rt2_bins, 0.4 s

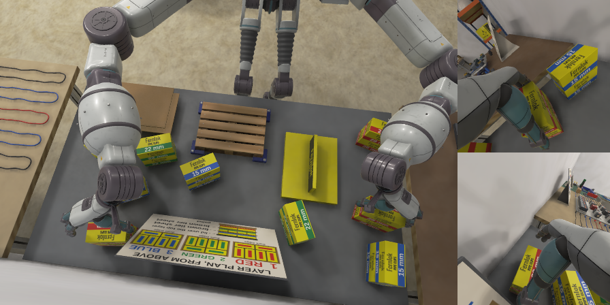R 983 -501 161, 25 3 -97, 8 -100 0, 119, tips 22 -23 147, 30 139 149, 6 139 149. L 865 351 102, 1 0 -100, -32 -95 0, 119, tips 21 18 150, 30 -134 151, 6 -127 154. Camera 1075 -135 1037, -38 -2 -93, -6 100 1

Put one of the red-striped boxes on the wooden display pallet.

0 128 128 128 128 128 128 0 128 128 128 128 128 128 128 128 128 128 128 128 128 128 128 26 128 117 131 128 136 131 128 130 129
